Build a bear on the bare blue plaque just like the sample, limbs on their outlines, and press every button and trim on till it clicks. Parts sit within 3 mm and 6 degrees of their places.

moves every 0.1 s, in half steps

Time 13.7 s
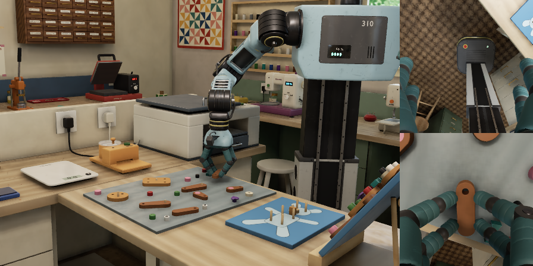C512 R518604600500600500406500535016t519483630i519515630m481516630r481483630e528533675 L643510542500600500400500503112t519566631i519434631m481434631r481566631e713474568

R528508488
R513506495
hold
R503500501
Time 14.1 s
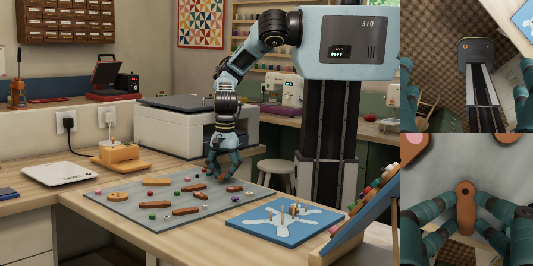C512 R521605598500600500406500535016t519483630i519515630m481516630r481483630e528535673 L643510542500600500400500503112t519566631i519434631m481434631r481566631e713474568

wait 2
R501502502
R501506502
R501510502
R501512502
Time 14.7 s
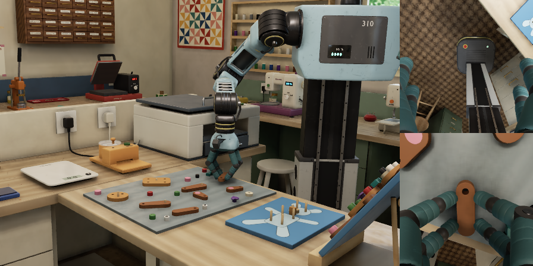C512 R521606598500600500406500535016t519483630i519515630m481516630r481483630e528535673 L643510542500600500400500503112t519566631i519434631m481434631r481566631e713474568

R501512502
R501510502
R501508502
R501506502
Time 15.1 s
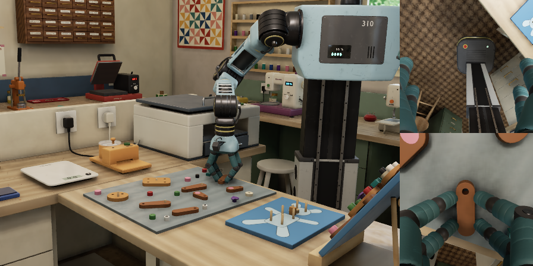C512 R521608598500600500406500535016t519483630i519515630m481516630r481483630e528536673 L643510542500600500400500503112t519566631i519434631m481434631r481566631e713474568

Re506506500
hold
hold
hold
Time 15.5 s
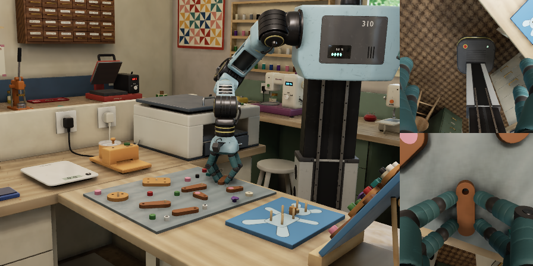C512 R521608598500600500406500535016t519483630i519515630m481516630r481483630e529536673 L643510542500600500400500503112t519566631i519434631m481434631r481566631e713474568

hold
Rt500503499i500496499m500495498r500506498
Rt500501500i500501500m500501500r500501500
Rt500498500i500502500m500502500r500498500
Rt500496500i500503500m500504500r500496500
hold
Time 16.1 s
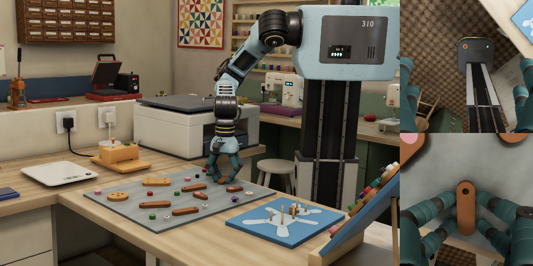C512 R522608598500600500406500535021t519481630i519518630m481519630r481481631e529536673 L643510542500600500400500503112t519566631i519434631m481434631r481566631e713474568

Ri500502500
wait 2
R501488502
R501468502
R502456506501498502500i500501500m500501500
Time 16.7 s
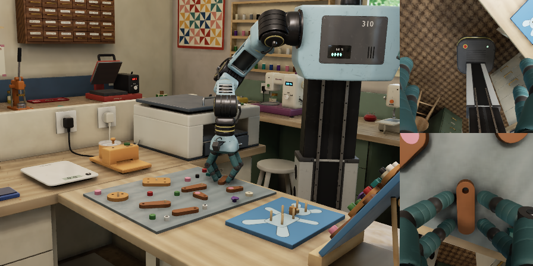C512 R521607598500600500406500535024t519479630i519519630m481521630r481479631e529536673 L643510542500600500400500503112t519566631i519434631m481434631r481566631e713474568

R507458513t500499500i500502500r500499500
R507470513i500502501m500502501
R506484511t500499501i500502501
hold
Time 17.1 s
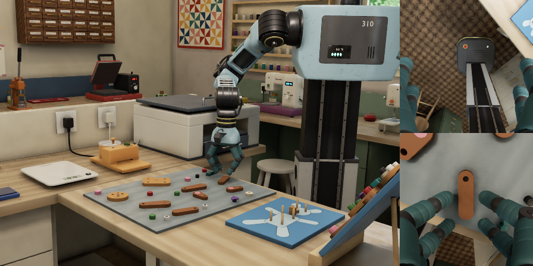C512 R522601600500600500406499534027t519478631i519521631m481522631r481478631e529533675 L643510542500600500400500503112t519566631i519434631m481434631r481566631e713474568

Ri500501500
R501498502t500499500
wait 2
R501508504t500499500i500502500m500501500r500498501
R501516502t500499500
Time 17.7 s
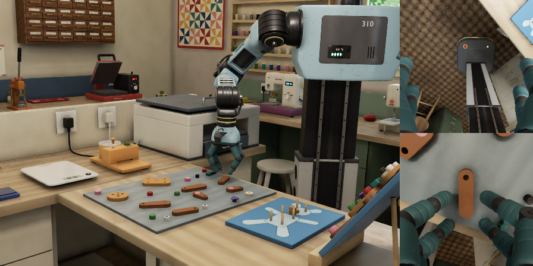C512 R522601600500600500406500534029t519477631i519523631m481523631r481478631e529533675 L643510542500600500400500503112t519566631i519434631m481434631r481566631e713474568

R501526502
R501528502500502500500r500499500
R501526502
R501520502
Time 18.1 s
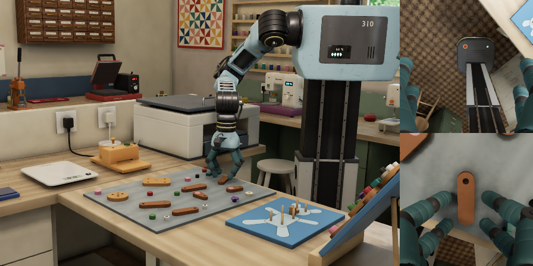C512 R522605600500600500406500535032t519476631i519524631m481524631r481476631e529534674 L643510542500600500400500503112t519566631i519434631m481434631r481566631e713474568

R501512504499500498500
hold
hold
hold
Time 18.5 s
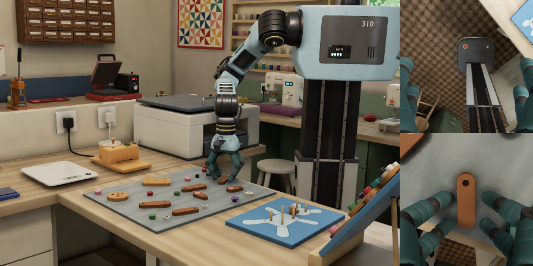C512 R522607600501600500406500535032t519476631i519524631m481524631r481476631e529534674 L643510542500600500400500503112t519566631i519434631m481434631r481566631e713474568

hold
R501500502
R501502502
R501504502
R501506502
hold
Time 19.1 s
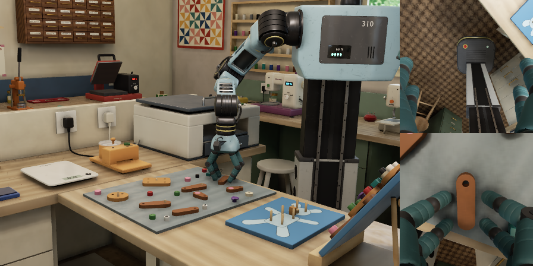C512 R522607600501600500406500535032t519476631i519524631m481524631r481476631e529535674 L643510542500600500400500503112t519566631i519434631m481434631r481566631e713474568

R501504502
R501504502
R501506502
R501500502
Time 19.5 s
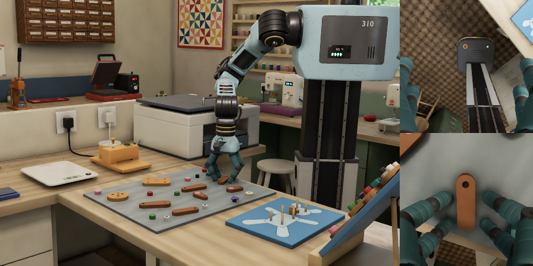C512 R522608600500600500406500535032t519476631i519524631m481524631r481476631e529535674 L643510542500600500400500503112t519566631i519434631m481434631r481566631e713474568

Rm500501500
hold
Rt500499500
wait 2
Rt500503500i500497500m500497500r500504500
R501498502t500504500r500503500
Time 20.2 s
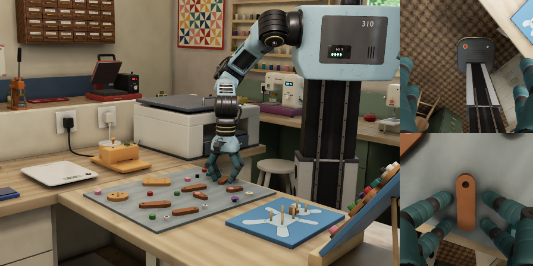C512 R522608600500600500406500535031t519477631i519524631m481523631r481478631e529535674 L643510542500600500400500503112t519566631i519434631m481434631r481566631e713474568

Rt500504498i500493498m500493498r500507498
Rt500508498i500488497m500488497r500512497
Rt500507498i500488497m500488497r500512497
R503498501m500491497r500509497
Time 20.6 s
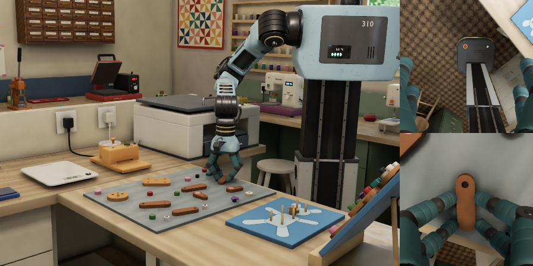C512 R522608600501600500406500535017t519483630i519516630m481517630r481483630e529535674 L643510542500600500400500503112t519566631i519434631m481434631r481566631e713474568

Rt500504499m500491497r500509497
Ri500494498
hold
R501488502
R501470502
R509448488500508500500
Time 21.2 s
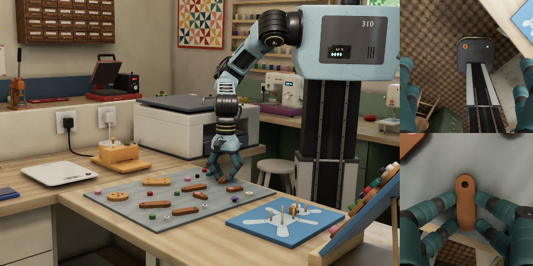C512 R522606600501600500406500535017t519483630i519516630m481517630r481483630e529534674 L643510542500600500400500503112t519566631i519434631m481434631r481566631e713474568

R522430467500522500500
R540428435500542500500
R559438403500560500500e477570406
R572456379500574500500e454568370
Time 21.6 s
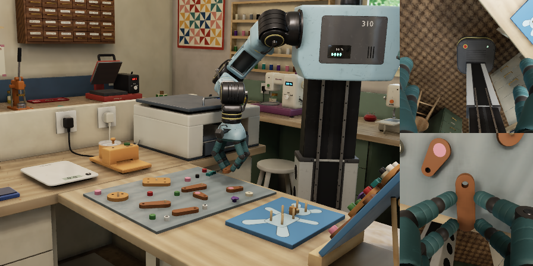C512 R527596592501600500414501551017t519483630i519516630m481517630r481483630e527540668 L643510542500600500400500503112t519566631i519434631m481434631r481566631e713474568

R578472368500582500500e438554344
R579486364500586500500e441538330
R581492363500590500500e457528324
R581496365500590500500e480520325
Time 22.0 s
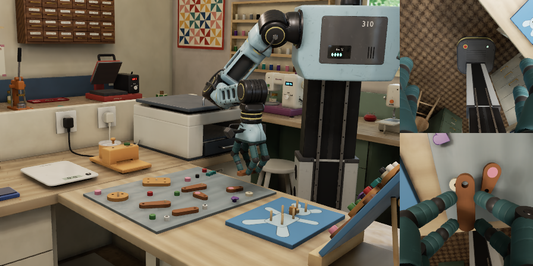C512 R540593570500600500446500584017t519483630i519516630m481517630r481483630e518548643 L643510542500600500400500503112t519566631i519434631m481434631r481566631e713474568

R581498365500590500500e500512328
R583500362500590500500e517504333
R583502362498590501500e530496339
R583504362497590499500e541486347
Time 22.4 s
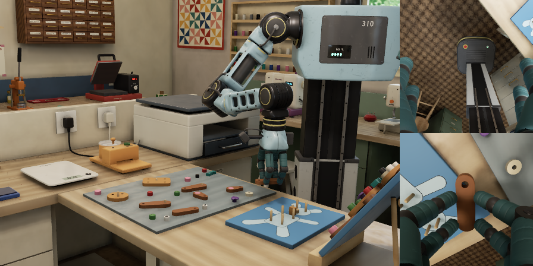C512 R552593548500600501492499600017t519483630i519516630m481517630r481483630e519549615 L643510542500600500400500503112t519566631i519434631m481434631r481566631e713474568

R580506367497586499500e551480357
R573508378497578499500e552472373
R565512396497566499500e551470393
R551516418496550499500e545472418
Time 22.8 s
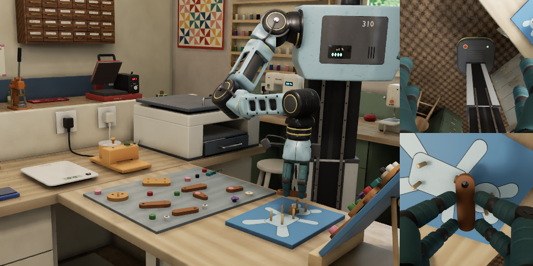C512 R563594528500600501535499594017t519483630i519516630m481517630r481483630e527546594 L643510542500600500400500503112t519566631i519434631m481434631r481566631e713474568

R537520442496532499500
R523518464497518499500
hold
R506506494
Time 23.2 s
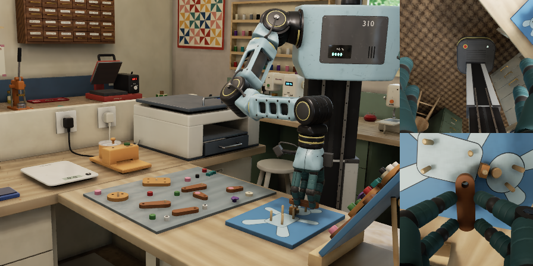C512 R568597520500600500548500588017t519483630i519516630m481517630r481483630e531544587 L643510542500600500400500503112t519566631i519434631m481434631r481566631e713474568

hold
hold
hold
hold
R501502502
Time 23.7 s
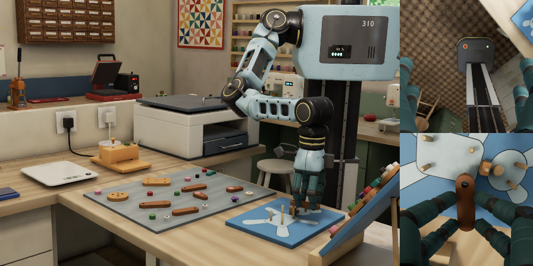C512 R568598519501600500549500587017t519483630i519516630m481517630r481483630e532544587 L643510542500600500400500503112t519566631i519434631m481434631r481566631e713474568

R501506502
R501508502
R499508503
R499510503498500501500
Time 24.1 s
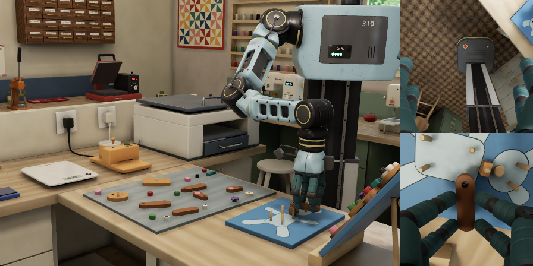C512 R568599519501600500549500587017t519483630i519516630m481517630r481483630e532544587 L643510542500600500400500503112t519566631i519434631m481434631r481566631e713474568

R499512503
R501512502
R501512502
R501512502
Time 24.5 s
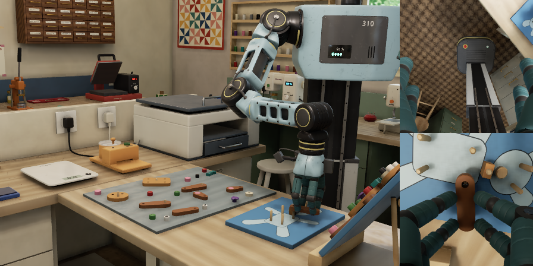C512 R568601519500600499549500587017t519483630i519516630m481517630r481483630e532544588 L643510542500600500400500503112t519566631i519434631m481434631r481566631e713474568

R501512502
R501512502
R501512502
R499512503
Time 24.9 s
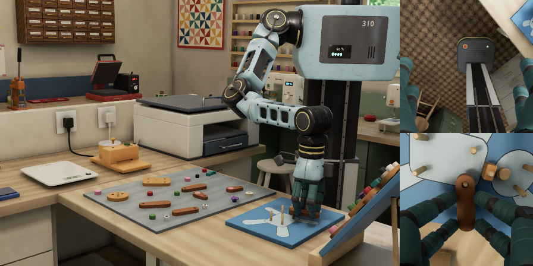C512 R568603519500600499549500587017t519483630i519516630m481517630r481483630e533545588 L643510542500600500400500503112t519566631i519434631m481434631r481566631e713474568

R499512503
R501512502
R501512502
R501512502
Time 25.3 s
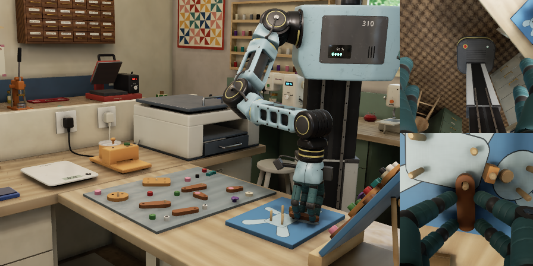C512 R568605519500600499549500587017t519483630i519516630m481517630r481483630e533545588 L643510542500600500400500503112t519566631i519434631m481434631r481566631e713474568

R501512502
hold
hold
hold
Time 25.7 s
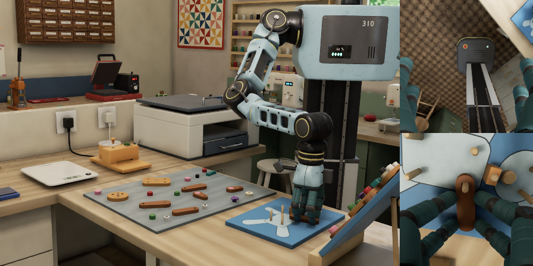C512 R568607519500600499549500587017t519483630i519516630m481517630r481483630e534545588 L643510542500600500400500503112t519566631i519434631m481434631r481566631e713474568

hold
R499500503
Rt500503499i500495498m500494498r500507497
Rt500501500i500498500m500498500r500502500
Rt500499500i500501500m500501500r500499500
Ri500501500m500501500r500499500
Rt500499500
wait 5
R499498503
hold
hold
hold
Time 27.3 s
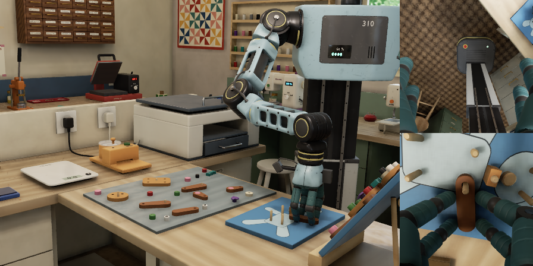C512 R568607519500600499549500587020t519481630i519517630m481519630r481482630e533545588 L643510542500600500400500503112t519566631i519434631m481434631r481566631e713474568

R499478503t500493500i500508500m500507500r500492500
R495456504500498500500t500492501i500509501m500508501r500489501
R470434511500492500500i500509501r500491501
R436426518500486500500r500496501
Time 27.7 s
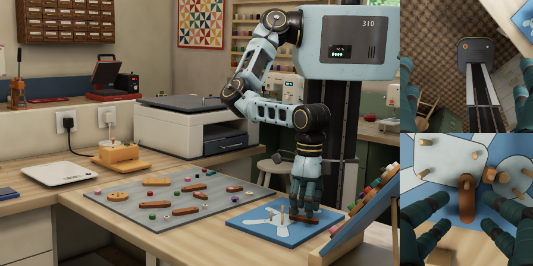C512 R566600520500600499547501588035t519474631i519525631m481526631r481473631e531544588 L643510542500600500400500503112t519566631i519434631m481434631r481566631e713474568

R396436529502476499500t500498500m500502500r500499500
R366454535502470499500t500499500m500502500
R346472540502466499500
R338484541503464501500e411458561
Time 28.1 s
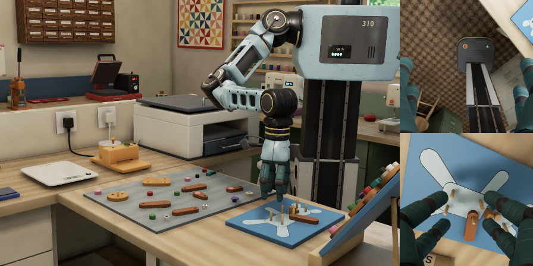C512 R545593525501600499532500595038t519473631i519527631m481527631r481473631e517539595 L643510542500600500400500503112t519566631i519434631m481434631r481566631e713474568

R336490541501462502500e420456562
R338494541501462502500
R339496543501462502500
R339498543501462502500
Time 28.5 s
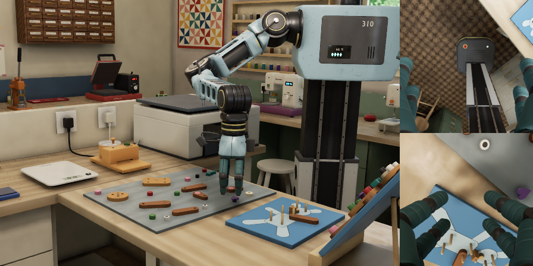C512 R520593532501600500512500599038t519473631i519527631m481528631r481472631e505531606 L643510542500600500400500503112t519566631i519434631m481434631r481566631e713474568

R339500543500460500500
R338502541500460500500
R342506539500462500500
R348512539499464503500
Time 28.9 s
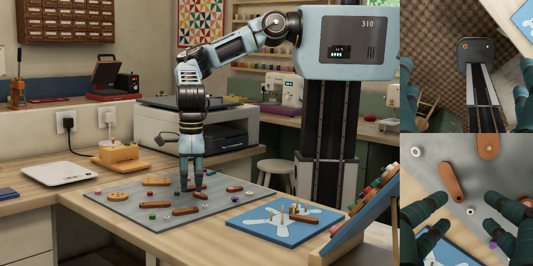C512 R494594538501600501491500600038t519473631i519527631m481528631r481472631e498523613 L643510542500600500400500503112t519566631i519434631m481434631r481566631e713474568

R368520534499470503500
R392526530499476503500
R423530523499484503500
R452530515
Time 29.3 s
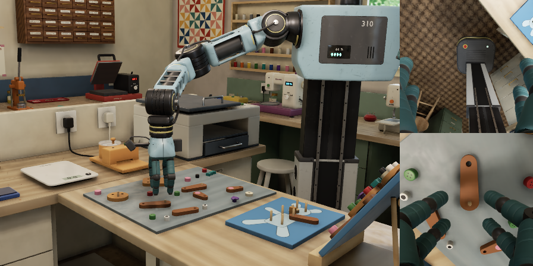C512 R477598543501600500478500598038t519473631i519527631m481528631r481472631e497521614 L643510542500600500400500503112t519566631i519434631m481434631r481566631e713474568

R476522509
R491512505501498502500
hold
hold
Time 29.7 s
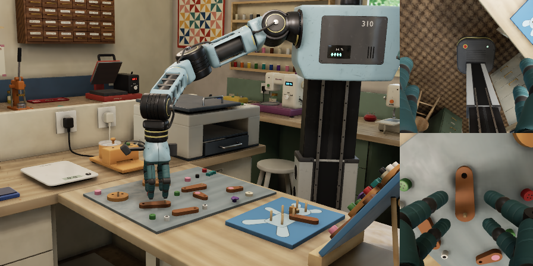C512 R475600543500600500477500597038t519473631i519527631m481528631r481472631e497522613 L643510542500600500400500503112t519566631i519434631m481434631r481566631e713474568

hold
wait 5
R504508501
R504518501
R504530501
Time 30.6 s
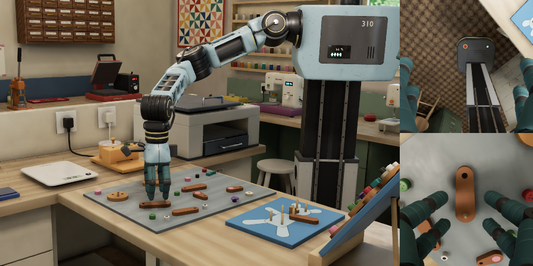C512 R475602543500600500477500597038t519473631i519527631m481528631r481472631e498523613 L643510542500600500400500503112t519566631i519434631m481434631r481566631e713474568

R504536501
R504532501498500501500
R503524501
R503514501
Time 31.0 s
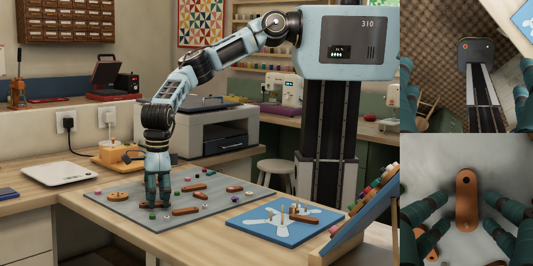C512 R475607543500600500477500597038t519473631i519527631m481528631r481472631e499525611 L643510542500600500400500503112t519566631i519434631m481434631r481566631e713474568

hold
hold
hold
hold
Rt500511500i500489500m500489500r500511500
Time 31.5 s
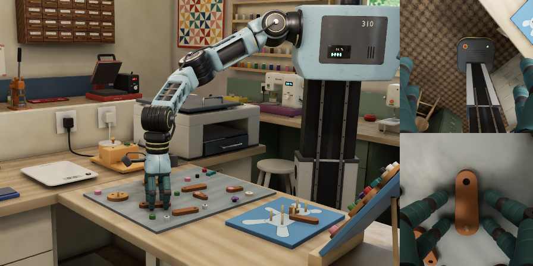C512 R475608543500600500477500597038t519473631i519527631m481528631r481473631e500526611 L643510542500600500400500503112t519566631i519434631m481434631r481566631e713474568

Rt500502499i500496499m500495499r500505499
Rt500506499i500490498m500489498r500510498
Rt500507498i500488496m500487496r500512496
hold
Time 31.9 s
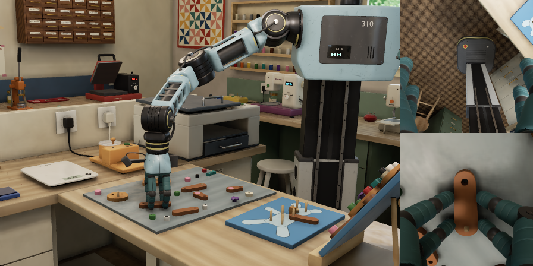C512 R475608543500600500477500597021t519481630i519518629m481521630r481479630e500526611 L643510542500600500400500503112t519566631i519434631m481434631r481566631e713474568

Ri500492498
Rm500489497r500512497
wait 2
R503476503500502500500r500511497
R508454499500506500500
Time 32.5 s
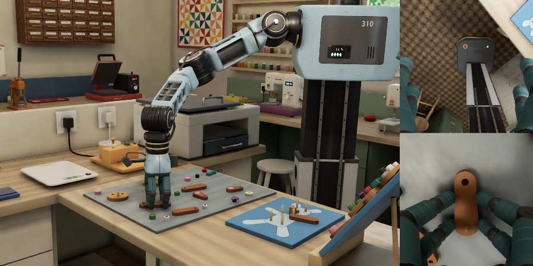C512 R475607543500600500477500597020t519481630i519518630m481521631r481480631e500526611 L643510542500600500400500503112t519566631i519434631m481434631r481566631e713474568

R530430489500522500500
R559420475500540500500
R590428460500564500500
R612446450500580500500e518524474
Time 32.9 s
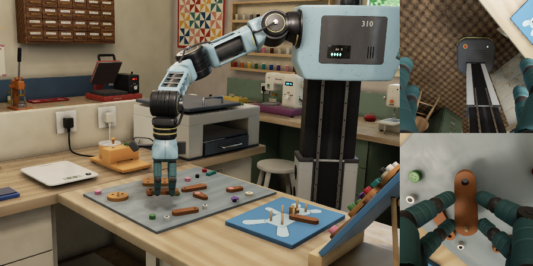C512 R482597539500600500495500600020t519481630i519518630m481521631r481480631e497522612 L643510542500600500400500503112t519566631i519434631m481434631r481566631e713474568

R624468443502590499500e533540461
R630482441502594499500
R630490441500596500500
R630494441500596500500
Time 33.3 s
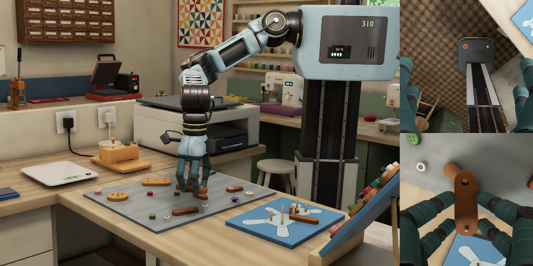C512 R501593530500600501543500590020t519481630i519518630m481521631r481480631e503528606 L643510542500600500400500503112t519566631i519434631m481434631r481566631e713474568

R630498441500596500500
R628500442500596500500
R628500442497596499500
R628502442497596499500
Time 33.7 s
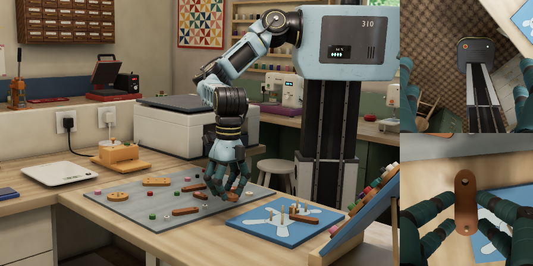C512 R521593520500600501582500557020t519481630i519518630m481521631r481479631e513535596 L643510542500600500400500503112t519566631i519434631m481434631r481566631e713474568

R626504442498596501500
R623506446500592500500
R614510451500582500500
R602516457500570500500
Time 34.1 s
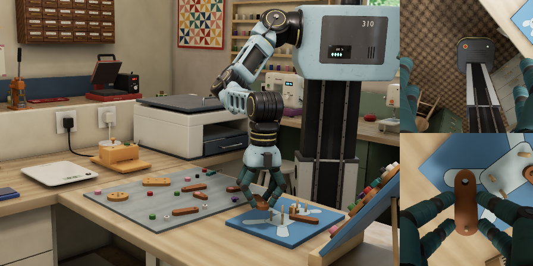C512 R540594510500600501600500510020t519481630i519518630m481521631r481479631e526539585 L643510542500600500400500503112t519566631i519434631m481434631r481566631e713474568

R578520468498550501500
R553520477498532501500e542494470
R530516489
hold
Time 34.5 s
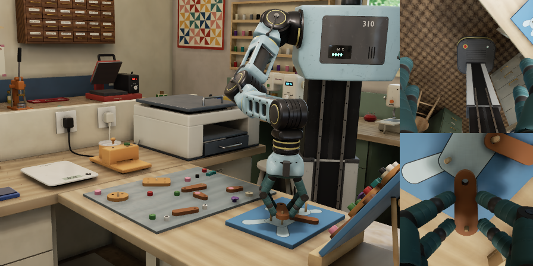C512 R551597505500600501599500487020t519481630i519518630m481521631r481479631e534539580 L643510542500600500400500503112t519566631i519434631m481434631r481566631e713474568

hold
R501498502
hold
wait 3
R497500503500502500500
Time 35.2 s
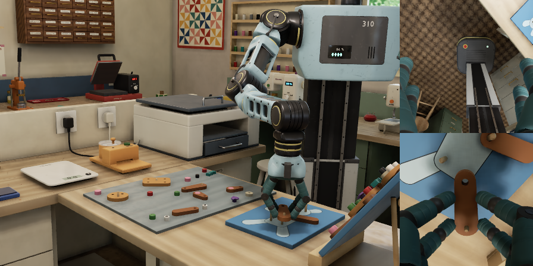C512 R551598505500600500599500486020t519481630i519518630m481521631r481479631e534538580 L643510542500600500400500503112t519566631i519434631m481434631r481566631e713474568

hold
hold
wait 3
R503502501
R503504501
